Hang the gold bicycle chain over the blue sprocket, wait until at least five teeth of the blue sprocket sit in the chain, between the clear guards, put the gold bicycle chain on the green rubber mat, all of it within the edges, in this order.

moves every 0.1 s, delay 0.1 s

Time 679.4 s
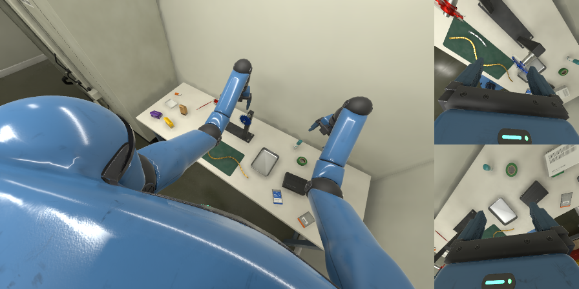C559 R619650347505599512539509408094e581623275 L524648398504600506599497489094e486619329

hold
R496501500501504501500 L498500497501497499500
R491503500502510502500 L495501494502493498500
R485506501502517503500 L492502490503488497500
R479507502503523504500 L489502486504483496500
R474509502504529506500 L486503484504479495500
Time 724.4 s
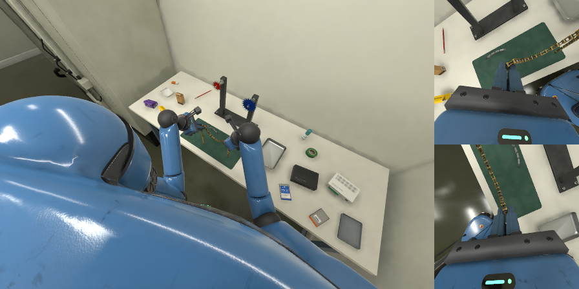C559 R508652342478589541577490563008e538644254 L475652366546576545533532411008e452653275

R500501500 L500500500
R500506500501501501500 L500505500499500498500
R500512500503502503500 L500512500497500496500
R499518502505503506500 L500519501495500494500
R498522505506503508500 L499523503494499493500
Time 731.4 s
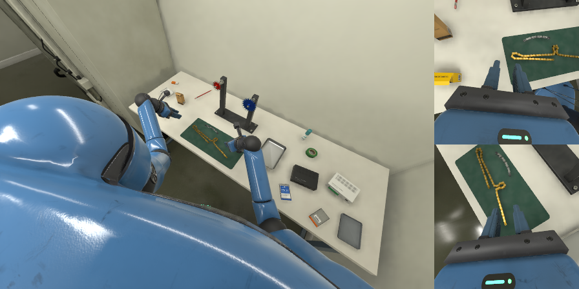C559 R511672355469579554587500550030e542647248 L435670404551579534555500417030e435639311

hold
hold
hold
hold
hold
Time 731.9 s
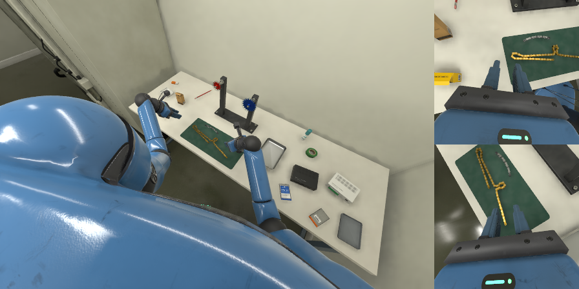C559 R511672355469579554587500550030e542647247 L435670404551579534555500417030e435639311

done
